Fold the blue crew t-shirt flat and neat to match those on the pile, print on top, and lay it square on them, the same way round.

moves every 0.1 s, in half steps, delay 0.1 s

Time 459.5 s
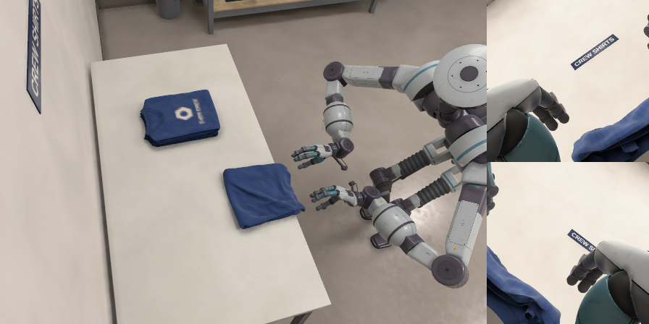C555 R594876517412539474466408479100t521498653i530618654m506618654e653861652 L610878463412539474539592506100t521502653i530382654m506382654e724856381

R486516491496500510500 L484516495496500508500
R483516489496500510500 L482516495496500508500
R479516489496500510500e493508482 L478516493496500510500
R475514489496500510500 L474516493497500512500
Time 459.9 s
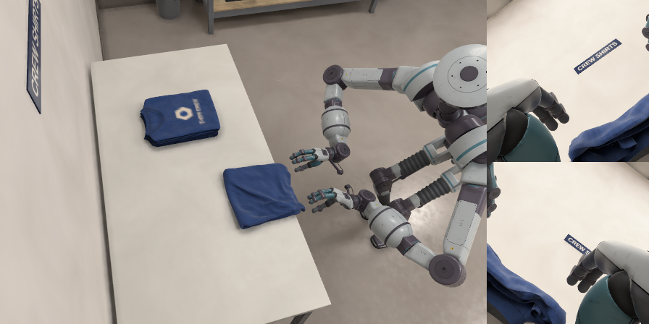C555 R590879515409533473472406481100t521498653i530618654m506618654e653864649 L606880462410533473533594504100t521502653i530382654m506382654e723858383

R473512489496500510500 L472514491497500512500e481508513
R471512489496500510500 L472510491498500510500e480506511
R469506489498500508500 L469504489498500508500e482504509
R468502489498500506500 L468502489498500506500e482502509
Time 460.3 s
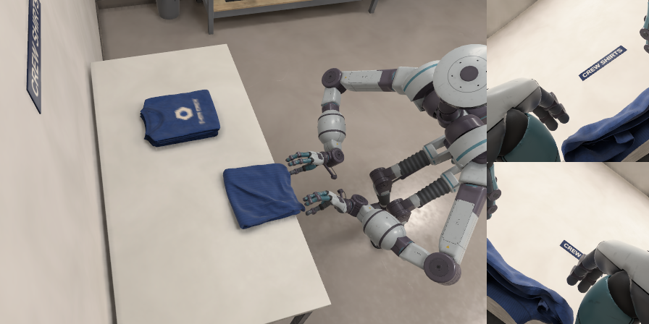C555 R585881513407525473479404483100t521498653i530618654m506618654e651866645 L600883461407525473525597502100t521502653i530382654m506382654e719860385

R465500488 L465500488
R463498488 L461498488
R462498490500500502500 L462498490500500500500
R462498490e485494485 L462498490
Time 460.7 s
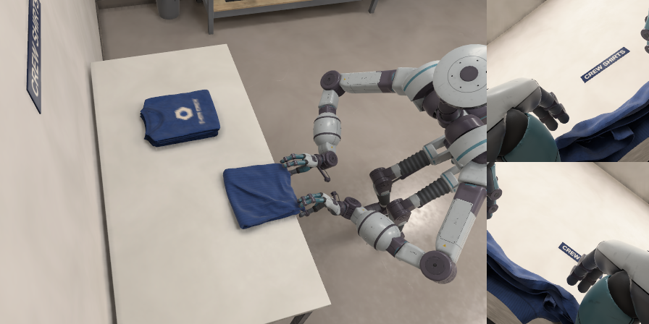C555 R578882511406522473482403484100t521498653i530618654m506618654e649867641 L593883458406522472522597501100t521502653i530382654m506382654e716860387

R463498488e485492483 L463498488500500502500
R465496488e487494485 L465496488
R470496491e489496486 L470496491
R474498493 L476496493
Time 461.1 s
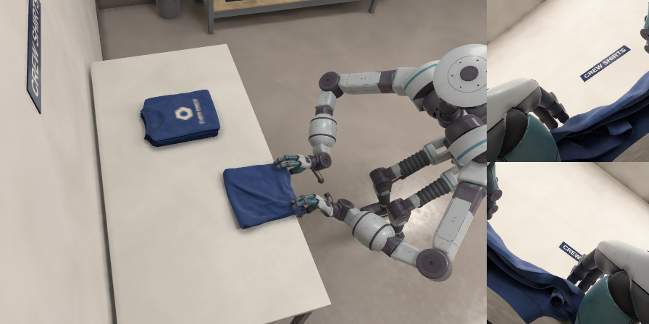C555 R570881508406521472483403484100t521498653i530619654m506618654e647866638 L585882456406521472521598501100t521502653i530382654m506382654e713860389

R484498495 L486498495
L496500498
hold
hold
